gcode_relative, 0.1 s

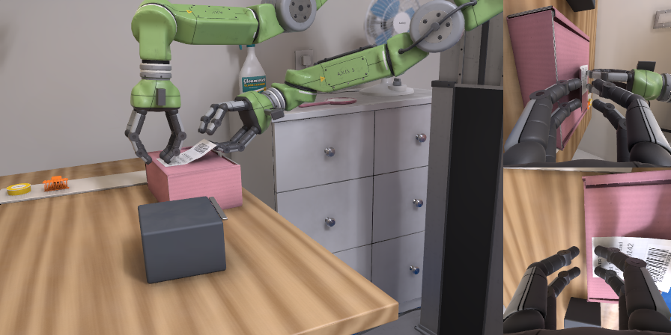R 687 -182 100, 10 -1 -99, -99 11 -11, 21, tips 18 -19 147, 18 19 147, -18 19 147, -18 -19 146. L 568 -170 122, 94 3 -33, 33 -4 94, 17, tips 18 16 146, 18 -16 147, -18 -17 147, -18 17 146. Base. Camera 959 686 310, -47 -84 -27, -86 50 -5

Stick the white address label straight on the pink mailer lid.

T1 G91 G1 X0.0 Y0.0 Z0.0 A0.0 B0.0 C0.0 S27.2
T1 M100 (index) 0.0 1.0 0.0
T2 G91 G1 X-1.6 Y0.1 Z0.0 A0.0 B0.0 C0.0 S17.0
